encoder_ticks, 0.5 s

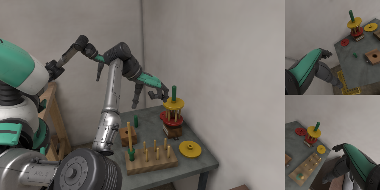R joints 119 47 -72 107 -102 97 -123, 526 -144 348, 0 0 -100, 100 0 0, 96, tips 15 -12 123, 23 106 124, 6 106 125, -10 40 69, -22 39 61. L joints 93 71 -44 124 79 -98 47, 464 257 307, 0 0 -100, -100 0 0, 96, tips 15 12 123, 21 -106 124, 4 -106 125, -13 -107 122, -28 -104 102. Torso joints 172. Base. Camera 296 -659 687, 32 81 -48, 92 -39 -4
3404,2584,1234,3263,885,3152,645,96,15,-12,123,23,106,124,6,106,125,-10,40,69,-22,39,61,3103,2855,1542,3464,2943,933,2582,96,15,12,123,21,-106,124,4,-106,125,-13,-107,122,-28,-104,102,172,0,0,2048

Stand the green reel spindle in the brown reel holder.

3404,2584,1234,3263,885,3151,645,96,15,-12,123,23,106,124,6,106,125,-10,41,67,-21,40,61,3103,2855,1542,3464,2943,932,2582,72,15,12,123,16,-106,124,7,-44,78,-10,-40,70,-20,-38,64,172,0,0,2048
